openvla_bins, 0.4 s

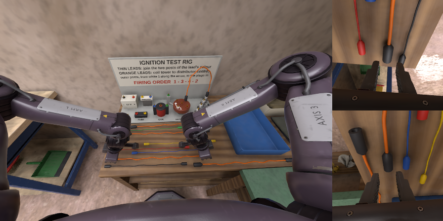R 212 223 584, 42 59 69, -4 -75 66, 28. L -279 237 573, -42 62 67, 4 75 -66, 28. Base. Head -3 48. Camera 646, 0 -67 -75

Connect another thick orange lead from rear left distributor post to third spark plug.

128 136 138 128 127 129 66 126 136 137 128 129 129 66 128 128 128 128 128
